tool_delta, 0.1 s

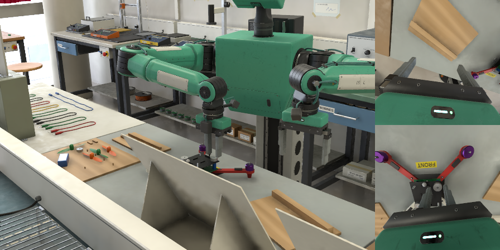R 63 589 1403, 0 100 0, 73 0 -68, 30. L 294 509 1171, 0 100 0, -79 0 61, 110. Base. Camera 680, -1 33 94, 100 4 0

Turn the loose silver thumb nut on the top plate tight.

R500499500500500441500 L500500500
